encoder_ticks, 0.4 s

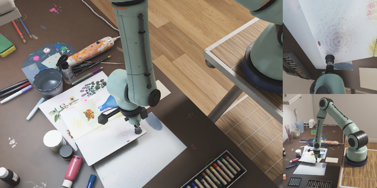R joints 45 59 24 128 -44 6 19, 637 -206 38, 2 32 -95, -7 -95 -32, 0. Camera 850 109 843, -32 -44 -84, -80 60 -1
2555,2720,2326,3499,1547,2119,2261,0

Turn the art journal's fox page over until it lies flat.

2872,2851,2616,3428,1614,2387,2080,0
